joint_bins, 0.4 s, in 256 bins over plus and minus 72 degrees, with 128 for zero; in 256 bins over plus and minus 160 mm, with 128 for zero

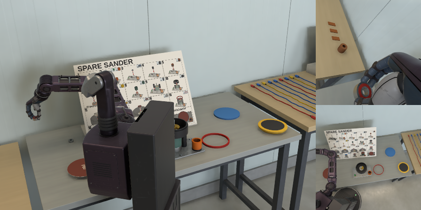R joints 111 60 -101 90 76 -69 43, 576 -318 205, 0 0 -100, 98 -18 0, 23, tips 13 20 104, 20 55 105, 6 56 105, -8 35 47, -18 35 43. Torso joints 596. Base. Camera -436 988 952, 27 -87 -42, -96 -28 -4

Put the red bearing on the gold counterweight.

129 129 128 130 128 128 128 28 128 128 128 128 128 128 128 128 128 128 128 128 128 128 128 128 100 125 124
